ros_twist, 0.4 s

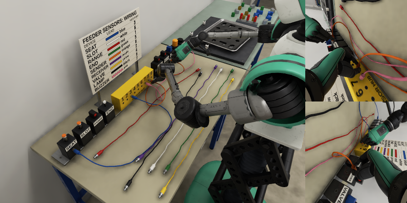R 577 -262 104, 71 -11 -70, 1 99 -15, 3, tips 15 34 124, 16 58 126, 7 45 63, -10 43 56, -22 42 51. L 594 -72 61, 68 14 -72, 5 97 23, 2, tips 16 -35 124, 16 -60 125, 7 -45 63, -10 -43 56, -22 -42 51. Base. Camera 55 764 840, 40 -61 -69, -84 -55 -1

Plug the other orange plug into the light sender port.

right_twist: {linear: {x: 0.000, y: 0.000, z: 0.000}, angular: {x: 0.00, y: 0.00, z: 0.00}}
right_gripper: {position: 0.000}
right_thumb: {thumb_x: 0.000, thumb_y: 0.000, thumb_z: 0.000}
right_index: {index_x: 0.000, index_y: 0.000, index_z: 0.000}
right_middle: {middle_x: 0.000, middle_y: 0.000, middle_z: 0.000}
right_ring: {ring_x: 0.000, ring_y: 0.000, ring_z: 0.000}
right_little: {little_x: 0.000, little_y: 0.000, little_z: 0.000}
left_twist: {linear: {x: 0.019, y: 0.005, z: -0.001}, angular: {x: 0.00, y: 0.00, z: 0.00}}
left_gripper: {position: 0.000}
left_thumb: {thumb_x: 0.005, thumb_y: -0.046, thumb_z: -0.024}
left_index: {index_x: 0.010, index_y: 0.048, index_z: -0.029}
left_middle: {middle_x: 0.000, middle_y: 0.000, middle_z: 0.003}
left_ring: {ring_x: 0.000, ring_y: 0.000, ring_z: 0.000}
left_little: {little_x: 0.000, little_y: 0.000, little_z: 0.000}
cmd_vel: {linear: {x: 0.000, y: 0.000}, angular: {z: 0.000}}
